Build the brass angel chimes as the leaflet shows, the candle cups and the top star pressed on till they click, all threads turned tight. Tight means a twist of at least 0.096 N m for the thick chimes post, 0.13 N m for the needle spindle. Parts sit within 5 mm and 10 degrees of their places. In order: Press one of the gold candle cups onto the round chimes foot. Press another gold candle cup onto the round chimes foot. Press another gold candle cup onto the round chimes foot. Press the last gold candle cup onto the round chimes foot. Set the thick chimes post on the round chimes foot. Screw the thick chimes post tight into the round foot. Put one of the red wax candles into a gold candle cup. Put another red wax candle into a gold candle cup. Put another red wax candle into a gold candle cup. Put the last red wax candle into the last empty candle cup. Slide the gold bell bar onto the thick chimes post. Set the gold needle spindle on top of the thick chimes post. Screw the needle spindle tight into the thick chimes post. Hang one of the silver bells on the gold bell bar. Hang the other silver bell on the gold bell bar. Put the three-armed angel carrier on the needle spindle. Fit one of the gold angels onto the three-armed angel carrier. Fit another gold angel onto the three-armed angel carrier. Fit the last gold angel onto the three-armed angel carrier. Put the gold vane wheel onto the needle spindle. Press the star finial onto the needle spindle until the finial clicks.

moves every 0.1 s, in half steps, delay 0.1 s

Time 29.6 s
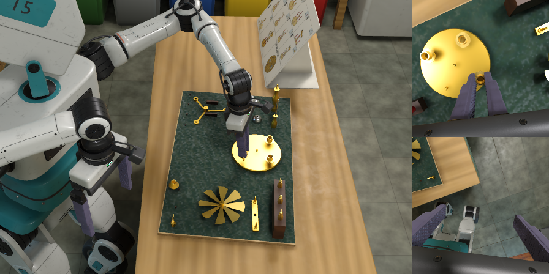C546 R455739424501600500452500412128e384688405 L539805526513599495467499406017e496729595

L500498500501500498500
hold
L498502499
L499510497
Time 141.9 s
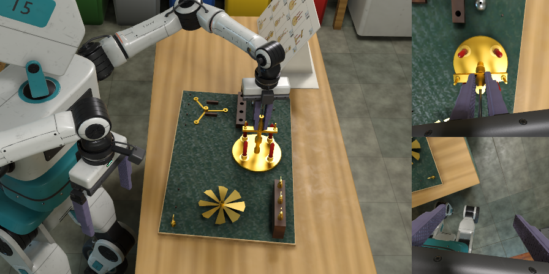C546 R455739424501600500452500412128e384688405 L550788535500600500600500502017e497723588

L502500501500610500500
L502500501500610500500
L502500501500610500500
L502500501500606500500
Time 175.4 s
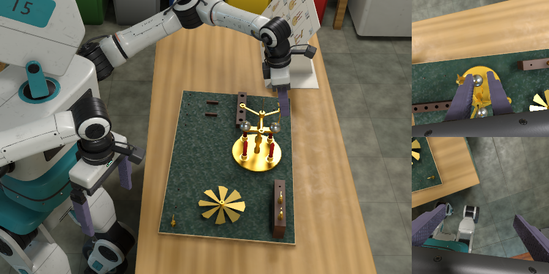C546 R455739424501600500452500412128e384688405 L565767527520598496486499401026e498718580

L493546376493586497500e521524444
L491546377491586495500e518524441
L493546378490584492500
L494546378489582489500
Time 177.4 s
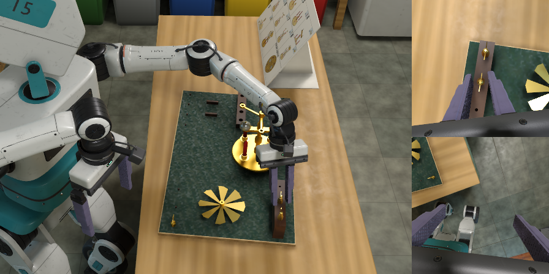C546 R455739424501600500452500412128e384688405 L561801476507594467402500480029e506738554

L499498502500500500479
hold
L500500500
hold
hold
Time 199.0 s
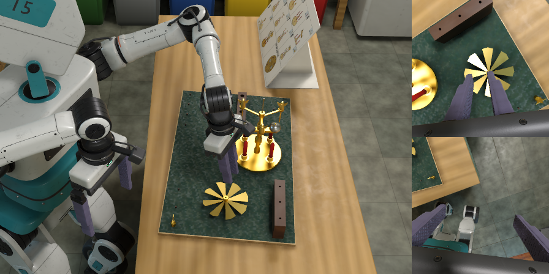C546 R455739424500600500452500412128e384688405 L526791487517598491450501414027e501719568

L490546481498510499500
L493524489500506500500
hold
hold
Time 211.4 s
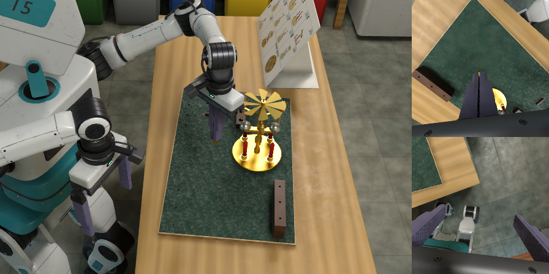C546 R455739424501600500452500412128e384688405 L517759500499600500433499574001e498713569

L582472589501560498500e485486533
L584484589501562498500e492496527
L583492591500560500500e493496519
L581496586503558499500e497500507
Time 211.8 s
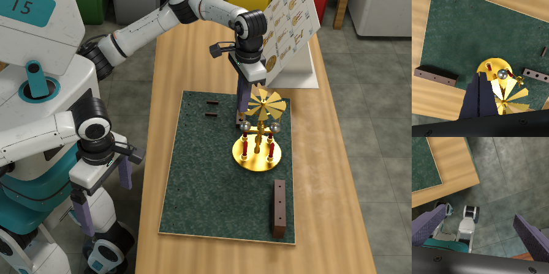C546 R455739424501600500452500412128e384688405 L535752519499600499471501596001e495710577

L566496568501548498500e503504499
L546498547501534498500
L523500524503518499500
L506502507
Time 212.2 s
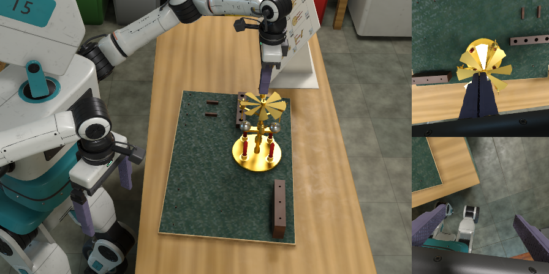C546 R455739424501600500452500412128e384688405 L549751534498600499505501600001e495711578

hold
hold
L503510499501500498500
L503520499
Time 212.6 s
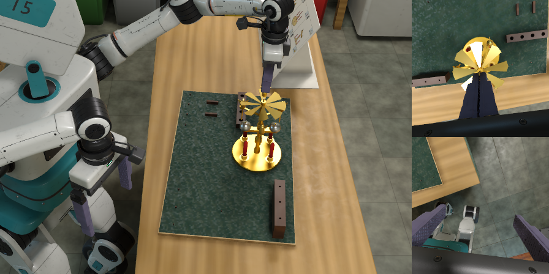C546 R455739424501600500452500412128e384688405 L550751535498600500508500600001e495711578

L500522500
L500520500
L500520500
L500522500
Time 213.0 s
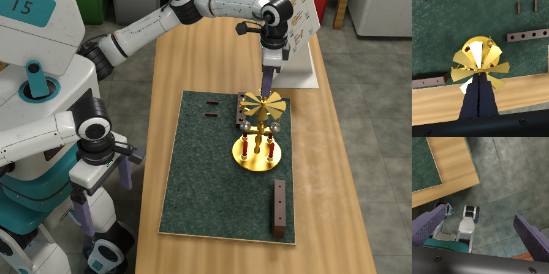C546 R455739424501600500452500412128e384688405 L550755535499600500508500600001e496712580

L500522500
L502530501
L502532501
hold
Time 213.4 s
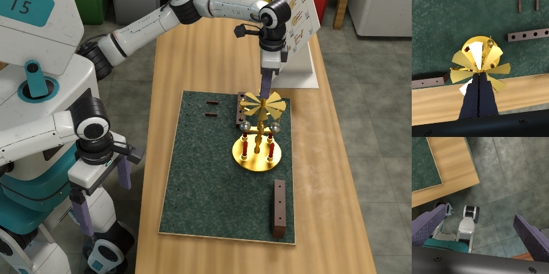C546 R454739424501600500452501412128e384688405 L550756535500600500508500600001e496713581

hold
L504514501500500500500
L504498501
L502496501
hold
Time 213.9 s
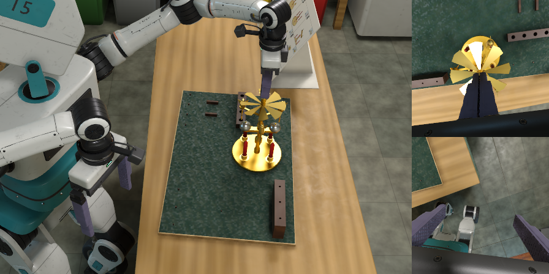C546 R455739424500600500452500412128e384688405 L550756535500600500508500600001e496713581

L502494501
hold
hold
L500496500
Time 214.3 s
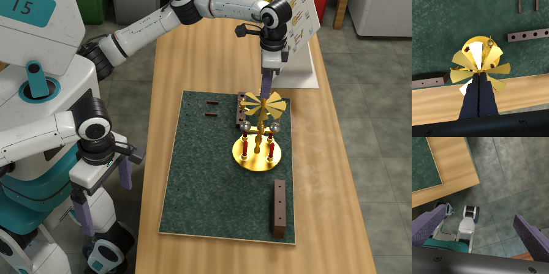C546 R455739424500600500452500412128e384688405 L550756535500600500508500600001e496713581

L500498500500500500515
hold
L500500500
L500500500
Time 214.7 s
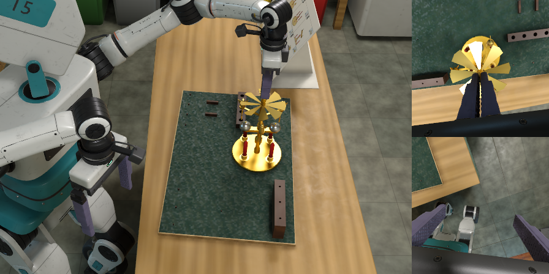C546 R455739424501600500452500412128e384688405 L550756535500600500508500600015e496713581

L500498500
L500478500
L494456500500500500534
L466450504e481474510
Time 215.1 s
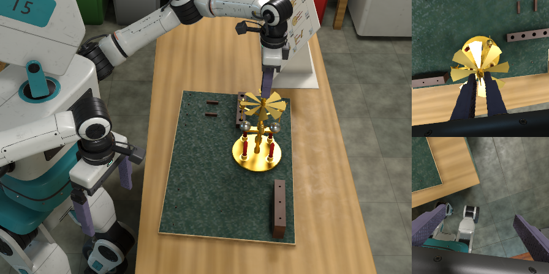C546 R455739424500600500452500412128e384688405 L550753535499600500508500600026e496713580

L435456514e467470543
L409474521e461484569
L393492522500500500500e458494578
L390504520e455500575
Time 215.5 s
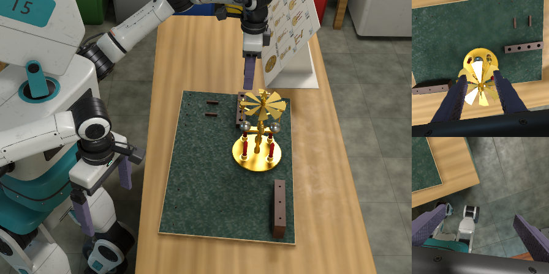C546 R455739424500600500452500412128e384688405 L537745537500600500508500600050e490708588

L390504520e460508566
L392504521e467516558
L399504520
L419502517
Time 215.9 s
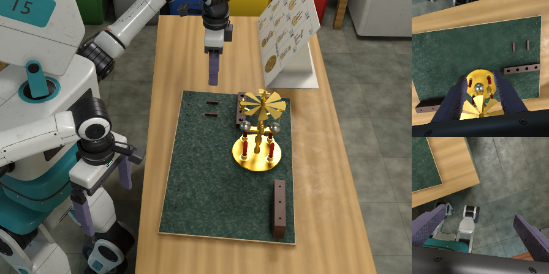C546 R455739424500600500452500412128e384688405 L511746543501600500508500600050e481709603

L445500511
L471502504
hold
hold
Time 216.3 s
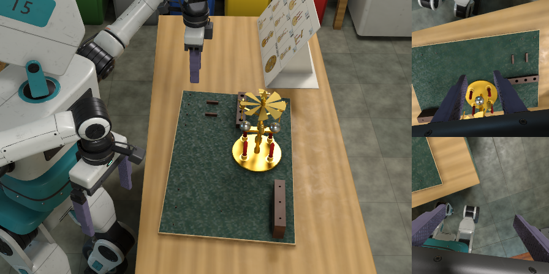C546 R455739424500600500452500412128e384688405 L501746545501600500508500600050e478712609

L500500500
hold
hold
hold
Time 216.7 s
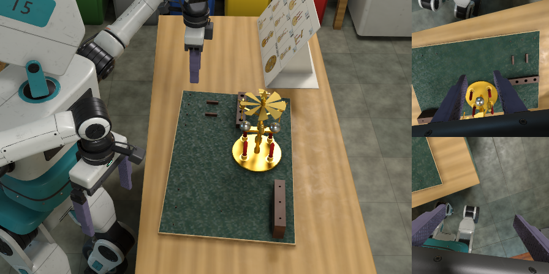C546 R455739424501600500452500412128e384688405 L501746545500600500508500600050e478712609

hold
hold
hold
hold
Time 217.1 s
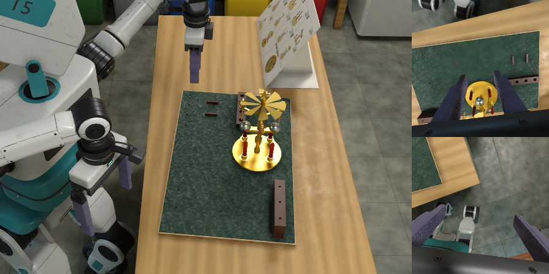C546 R455739424501600500452500412128e384688405 L501746545500600500508500600050e478712609

done
